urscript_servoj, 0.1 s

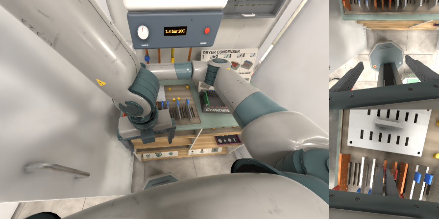R joints 79 17 -89 98 -109 90 -91, 603 -8 83, 13 -2 -99, -13 -99 0, 6. L joints 147 -5 -122 142 -61 29 -68, 280 -2 233, 0 0 -100, 0 -100 0, 128. Torso joints 757. Camera 128 -17 634, 59 -13 -80, -22 -97 0
servoj([1.3705, 0.2892, -1.5455, 1.7098, -1.9033, 1.5624, -1.5896]) # right
rq_move(243) # right
servoj([2.5687, -0.0897, -2.1269, 2.4782, -1.0560, 0.5071, -1.1922]) # left
rq_move(0) # left
set_torso([0.757])

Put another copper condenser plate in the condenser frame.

servoj([1.3811, 0.2901, -1.5387, 1.7146, -1.8918, 1.5718, -1.5883]) # right
rq_move(255) # right
